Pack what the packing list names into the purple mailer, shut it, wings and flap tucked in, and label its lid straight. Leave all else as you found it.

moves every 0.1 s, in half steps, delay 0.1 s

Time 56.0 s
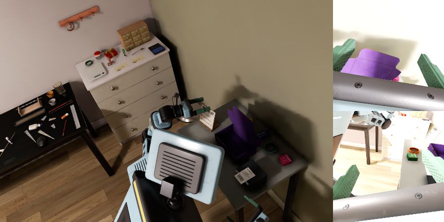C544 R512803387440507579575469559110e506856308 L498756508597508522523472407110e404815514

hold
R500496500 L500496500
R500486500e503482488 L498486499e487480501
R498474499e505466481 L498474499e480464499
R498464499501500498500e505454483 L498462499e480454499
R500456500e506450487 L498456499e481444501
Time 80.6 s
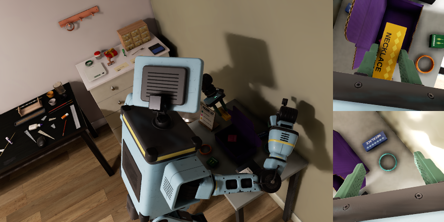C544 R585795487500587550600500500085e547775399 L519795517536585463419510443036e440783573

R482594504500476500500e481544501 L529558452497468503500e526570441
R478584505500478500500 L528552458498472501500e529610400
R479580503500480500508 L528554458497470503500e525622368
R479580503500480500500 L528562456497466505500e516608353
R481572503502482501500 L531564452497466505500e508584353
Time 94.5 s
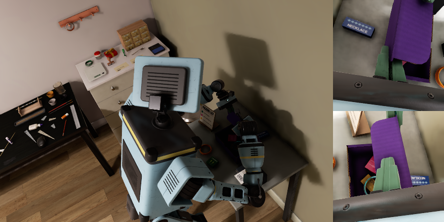C544 R535799504489566574585468542000e531802397 L535812523533571437410502455003e447804553

R498484499493500511500
R500462500489500518500
R511444507488500522500
R525442509489500524510
R554466498490504520509
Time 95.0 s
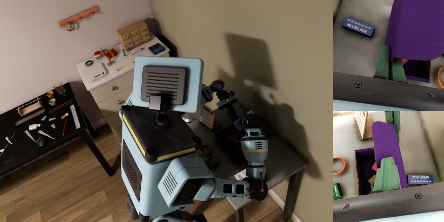C544 R537790505480570569588482544000e534797403 L535812523532571437411501455003e447804553

R581502482494508515517
R592526465501514502500
R590540451507518489516
R576552440506514487500e488530435
R562560432505508491507e482530435
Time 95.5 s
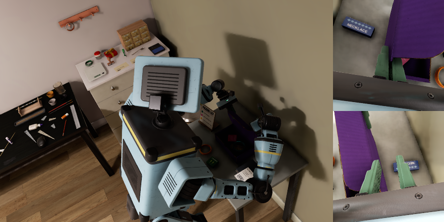C544 R558794496484569571593486534027e538793398 L535812523532571437411501455003e447804553

R551564427502504494500e481526433
R539560430501502498508
R510552453497496503500
R481536478495490509500
R462522488493486512500
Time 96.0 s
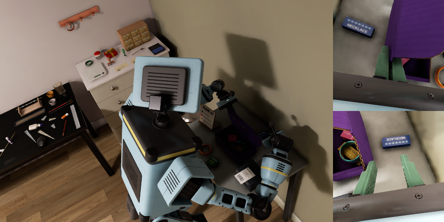C544 R567809480486569571593485534042e533799383 L535812523532571437411501455003e447804553

R454512486491484516500
R451506491493486512500
R452504502495490509500
R457502522497494503500
R465500538
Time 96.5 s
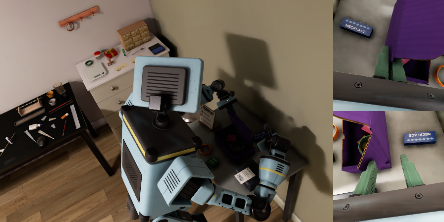C544 R556811479471570565590497544042e532800382 L535812523531571436410501457003e447804553

R471500546
R476500545500500500491
R483498539
R490498530502500501489
R496500522
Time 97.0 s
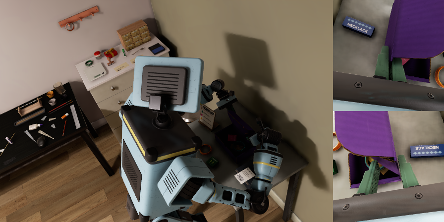C544 R549811489470571564589497545028e532801389 L535812523532571437411501455003e447804553

R499500518500500500490
R504498516
R505500514500500500497
R504500509
hold
